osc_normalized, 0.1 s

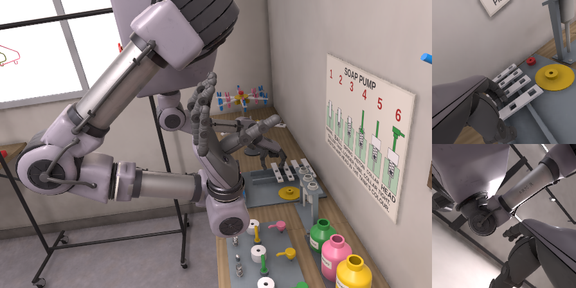R 70 -301 593, 60 -28 75, -75 12 65, 96, tips 15 -12 123, 26 105 124, 5 106 125, -16 106 122, -40 102 103. L 374 331 56, 0 1 -100, -98 22 0, 51, tips 15 -14 125, 23 -79 125, 5 -79 125, -11 -40 66, -27 -38 59. Base. Camera -64 -724 747, 18 88 -44, 96 -26 -14

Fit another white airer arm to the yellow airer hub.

[0.000, 0.000, 0.000, 0.000, 0.000, 0.000, -1.00, 0.000, 0.000, 0.000, 0.000, 0.000, 0.000, 0.000, 0.000, 0.000, 0.000, 0.000, 0.000, 0.000, 0.000, 0.000, 0.001, -0.002, -0.026, 0.000, 0.000, 0.000, -0.05, 0.000, 0.000, 0.000, 0.000, 0.000, 0.000, 0.000, 0.000, 0.000, 0.000, 0.000, 0.000, 0.000, 0.000, 0.000, 0.000, 0.000, 0.000]
